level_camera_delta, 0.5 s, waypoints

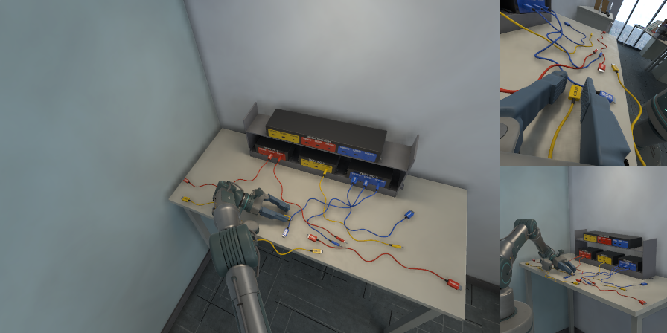R 11 919 492, 89 35 -29, -31 0 -95, 28. Base. Camera 945, -10 77 63, 99 13 0

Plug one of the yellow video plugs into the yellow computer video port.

R501509501500500500472 B500500500
